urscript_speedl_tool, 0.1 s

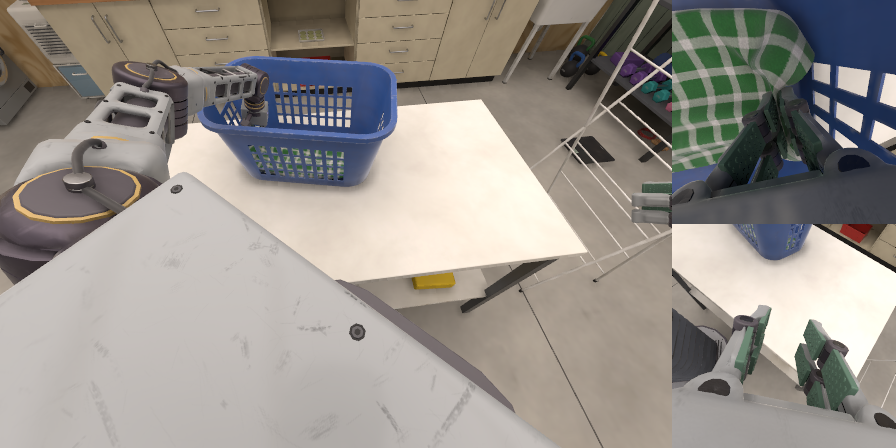R 535 364 271, -49 68 55, 81 13 57, 40. L -295 669 796, -20 98 6, -98 -20 -4, 5. Camera 747, 0 85 53, 100 0 0

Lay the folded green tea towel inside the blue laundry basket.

speedl(in_tool([0.000, 0.000, 0.000, 0.00, 0.00, 0.00]), a=5) # right
rq_move(163) # right
speedl(in_tool([0.005, -0.017, 0.059, 0.00, 0.00, 0.00]), a=5) # left
rq_move(255) # left
